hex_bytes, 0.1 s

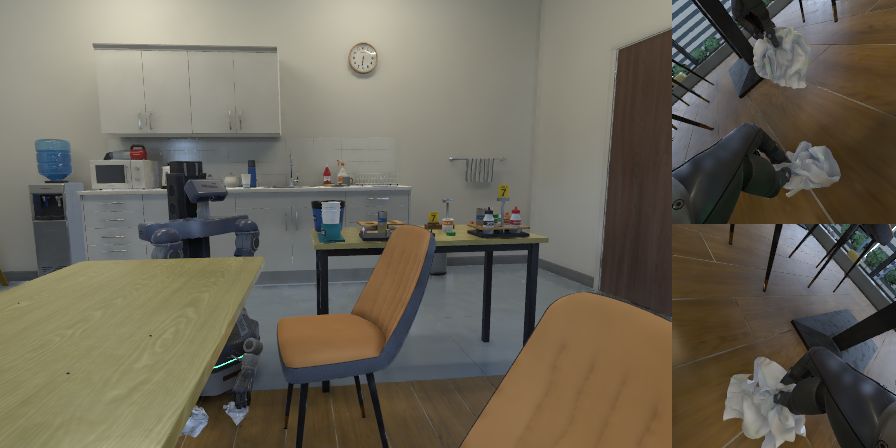R -550 853 1296, -4 99 11, 60 12 -79, 0, tips 15 40 126, 20 52 126, 4 50 126, -13 47 122, -27 49 110. L -420 954 1504, -8 100 1, 13 0 99, 0, tips 12 -42 122, 17 -53 126, 4 -54 124, -12 -49 121, -27 -51 109. Base. Camera 1022, 0 13 99, 100 1 0

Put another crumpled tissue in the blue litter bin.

800800800800800800FFF8008008008008008008008008008008008008008008007C979473C83F805806FFF800800800800800800800800800800800800800800800800800800
